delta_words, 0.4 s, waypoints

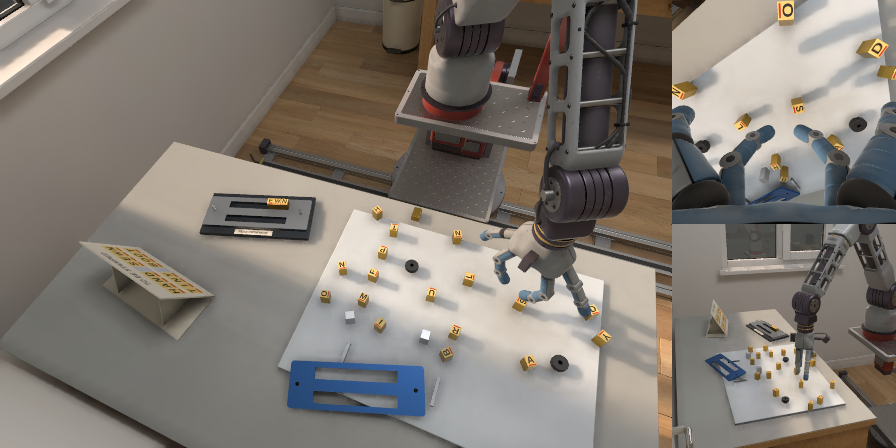R 279 674 332, -1 100 1, 64 1 -77, 126, tips 18 -98 131, 18 104 128, -18 19 147, -18 -19 147. Camera 758, -7 82 57, 100 8 0

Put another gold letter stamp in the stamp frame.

R right 23 down 23 near 10 ccw 12i500500501m500499501r500500501
